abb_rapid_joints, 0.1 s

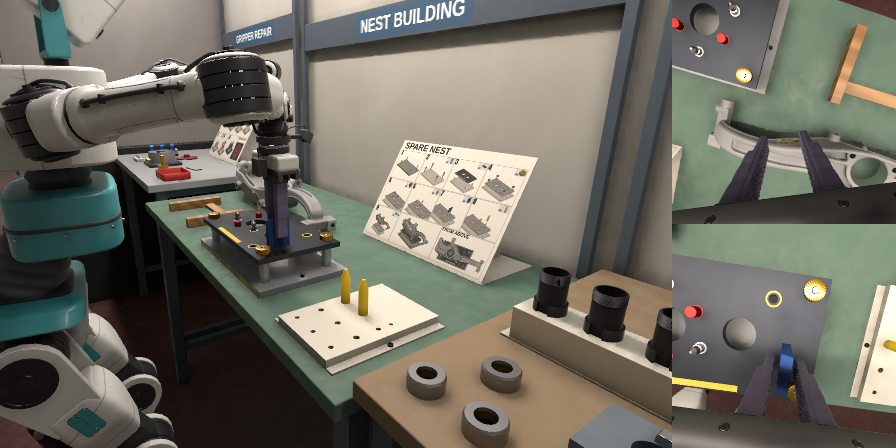R joints 104 46 -103 111 -82 84 60, 427 -192 98, 0 0 -100, 6 -100 0, 28. L joints 107 26 -102 63 -74 93 -116, 581 202 179, 0 0 -100, -48 88 0, 44. Torso joints 331. Base. Camera 98 -1013 384, 48 83 -30, 87 -50 0
T_ROB_R: MoveAbsJ [103.5,45.9,-103.0,110.7,-82.5,83.7,59.7], vmax, fine, tool0;
T_ROB_R: g_MoveTo 28.2;
T_ROB_L: MoveAbsJ [107.0,26.2,-102.3,62.9,-74.4,92.8,-116.1], vmax, fine, tool0;
T_ROB_L: g_MoveTo 44.0;
Set_torso [330.6];
Set_base [0.0,0.0,0.0];

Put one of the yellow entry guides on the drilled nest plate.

T_ROB_R: MoveAbsJ [104.6,45.9,-102.1,110.4,-81.1,85.0,59.5], vmax, fine, tool0;
T_ROB_L: MoveAbsJ [107.1,26.2,-102.3,63.0,-74.4,92.8,-116.0], vmax, fine, tool0;
Set_base [-0.1,0.1,0.0];
